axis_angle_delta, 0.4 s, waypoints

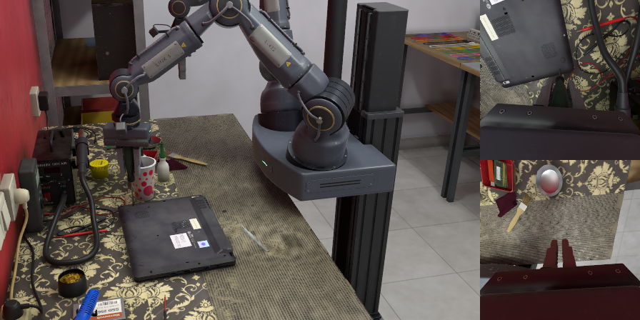R 341 -378 232, 0 0 -100, 0 -100 0, 8. L 547 98 126, 0 1 -100, 96 -28 0, 26. Base. Camera 588 1452 747, -22 -89 -41, -97 23 1

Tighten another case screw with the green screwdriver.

right position: 0.0 0.0 0.0; gripper: 0.9
left position: 0.1 -0.1 -0.4; rotation: 0.00 0.01 -1.00 52.1; gripper: 0.0
base: 0.0 0.0 0.0
